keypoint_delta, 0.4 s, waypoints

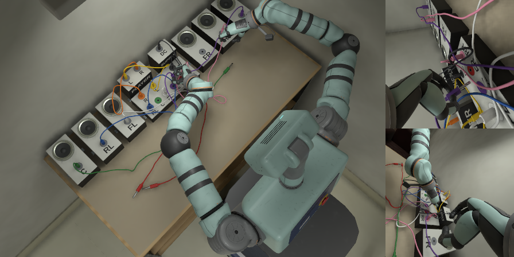R 128 1189 768, -26 97 -4, -96 -26 -14, 12, tips 14 22 91, 14 57 91, 6 37 62. L -86 1315 693, -80 58 14, -18 0 -98, 3, tips 16 -28 91, 15 -49 91, 6 -38 53. Base. Camera 1421, 0 94 34, 100 0 0

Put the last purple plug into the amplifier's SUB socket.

R501500501495499498503502500t500500500i499502500m500500501 L499504500502500504500499496t500490493i502509495m500501500 B501500500
